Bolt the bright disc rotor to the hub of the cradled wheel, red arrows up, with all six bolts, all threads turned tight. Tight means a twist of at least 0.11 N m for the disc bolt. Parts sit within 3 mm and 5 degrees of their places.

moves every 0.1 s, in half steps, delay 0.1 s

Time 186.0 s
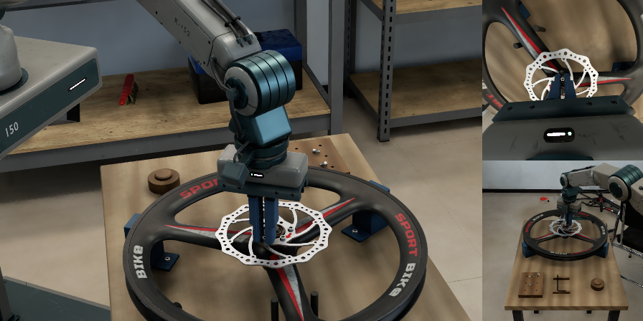C530 R504666475500600500408500540006e447582536

R501500501499600501500
R501500499500522500510e504504507
R501500499501444499506
R501500499500426500500
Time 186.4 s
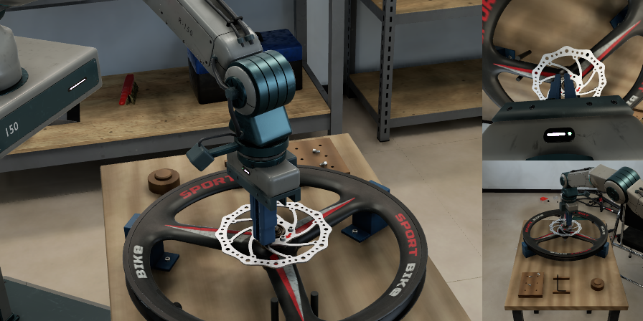C530 R504666475499600500445500583014e450583539

R500500500500444500500
R499500501500458500500
R499500499500462500500
R499498499500462500500
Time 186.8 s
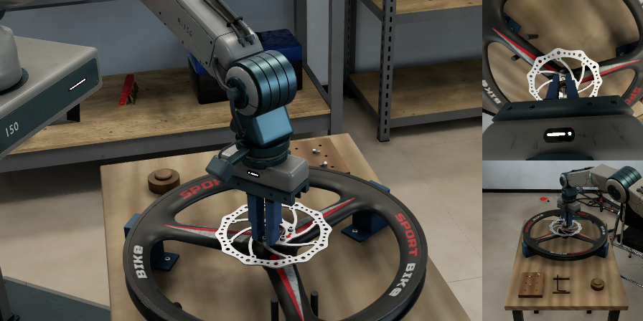C530 R504666475499600500414499552012e448582537

R500498500500458500500
R500500500500432500500
R501500501501420499497
R500500500501482499500
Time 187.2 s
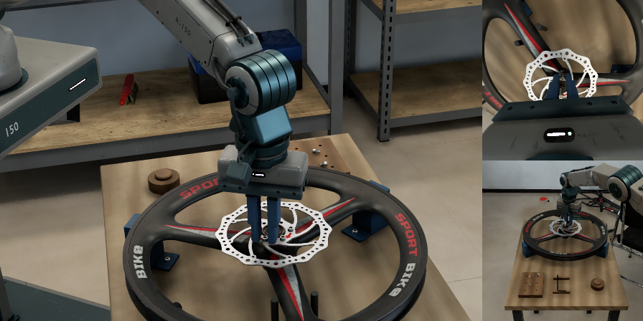C530 R504666475499600500402499518012e447582536

R500500500500562500491
R501502501499604501500
R501502501499608501500
R501502501500584500500
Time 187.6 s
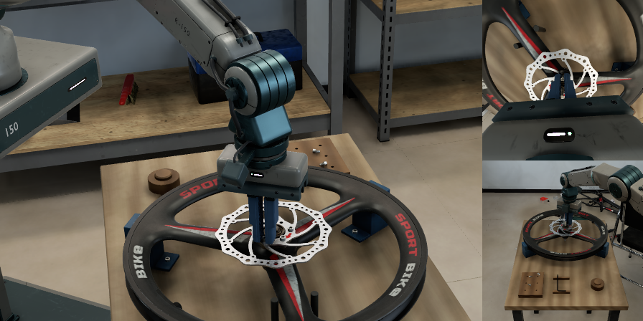C530 R504666475499600500408499540006e448582537

R501500501500556500500
R503500500500542500500
R503500500499538499500
R503500500499538499500
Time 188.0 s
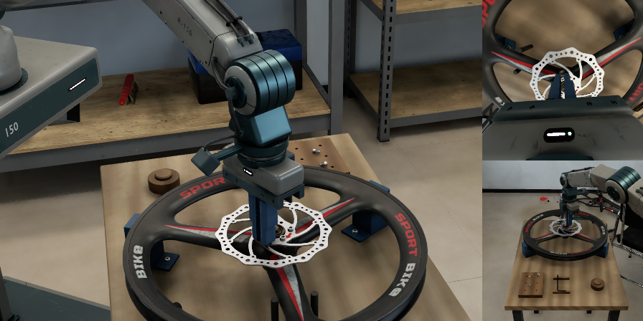C530 R503666475499600500437499578006e449583538

R503500500500526500510
R503500500500476500500
R500502500501422499500
R499500499501392499500
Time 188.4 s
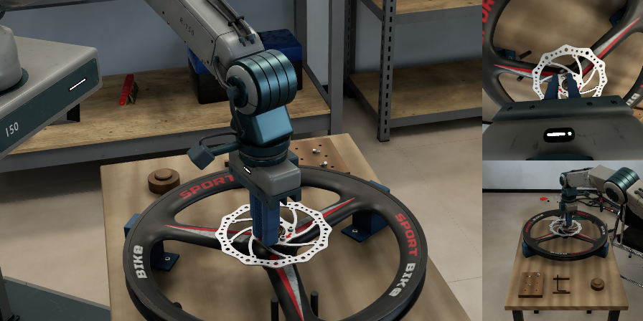C530 R504666475499600500445500584016e450583539

R499500499500386500500
R500498500500386500500
R501498501501402499493
R500500500500478500500
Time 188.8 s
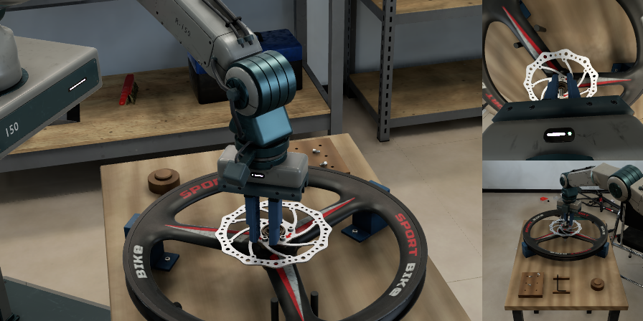C530 R504666475499600500402499519016e447581536

R499502499500562500492
R501502501500604500500
R501500501500614500500
R501500501500614500500
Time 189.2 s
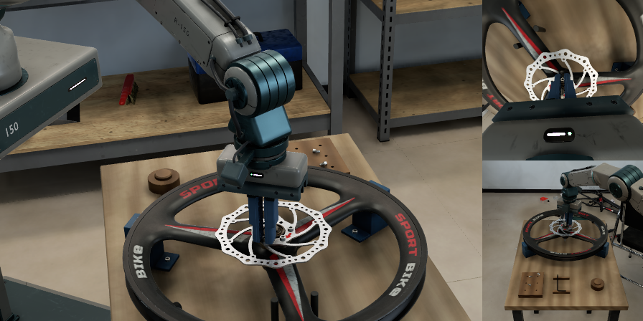C530 R503666474499600500408499540006e447582536

R503500500499600501500
R503500500500522500510
R504500499499438499506
R501500499499396499500
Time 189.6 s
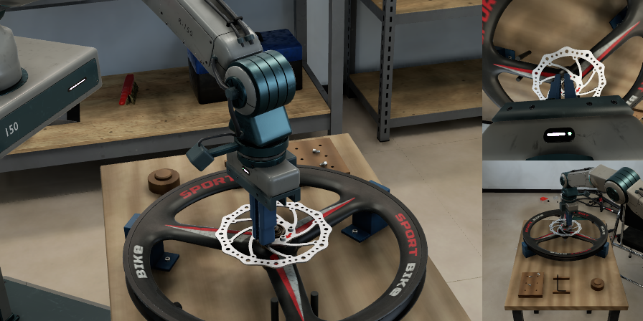C530 R504666475499600500445499583016e449583538

R500500500500388500500
R499500499501386499500e491496490
R499500499501400499497
R499498501500478500500
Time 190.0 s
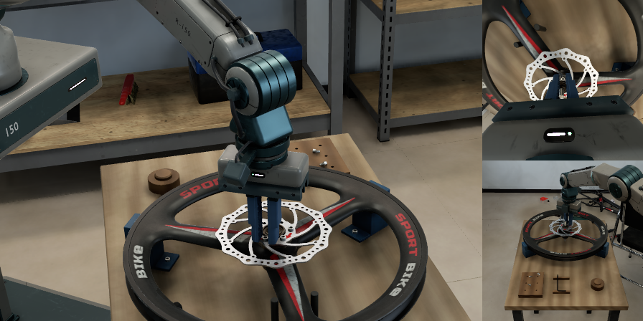C530 R504666475500600500402500519012e447582536

R500500500499562501492
R500500500499604501500
R500500500500614500500
R500500500500614500500
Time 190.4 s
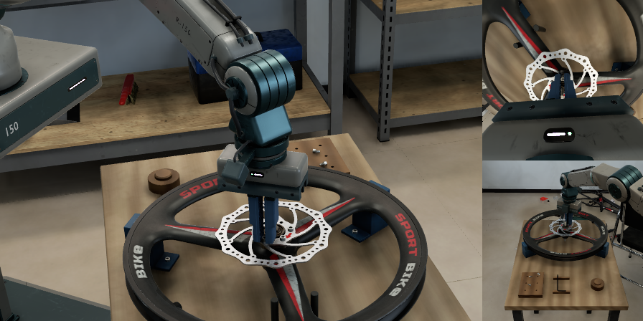C530 R504666475499600500408499540006e448582537

R503500500500598500500
R503500500500522500500
R500500500500472500500
hold
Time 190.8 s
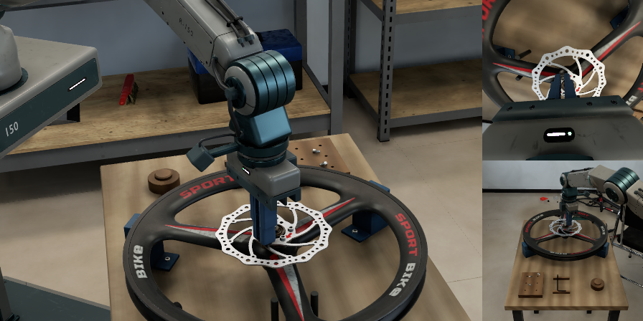C530 R503666475499600500444499583006e450583539

hold
hold
hold
R499500499500498500510
R499500499500498500506
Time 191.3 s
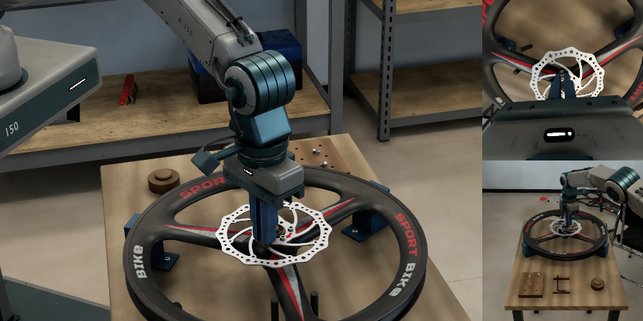C530 R504666475499600500436499576006e450583539

R500500500500500500500
hold
R501488501
R500464500
